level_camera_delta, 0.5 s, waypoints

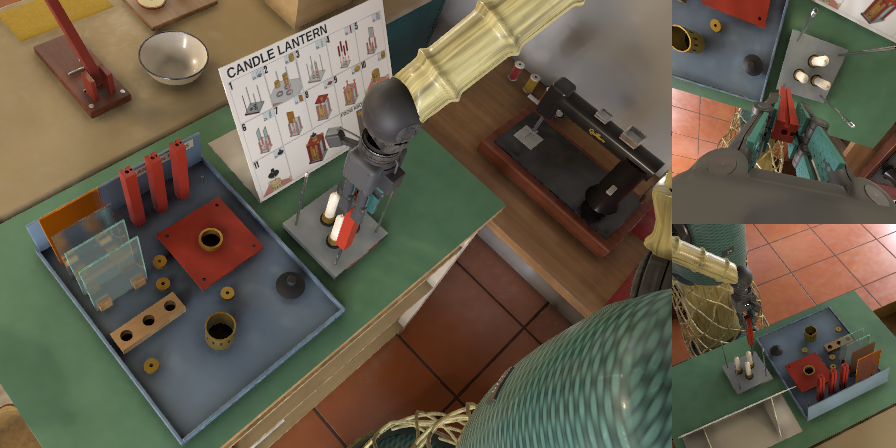R 177 808 536, 0 100 0, 71 0 70, 22. Base. Camera 1056, 14 85 51, 99 -17 0

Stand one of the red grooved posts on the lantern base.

R500572500500500499491 B500500500
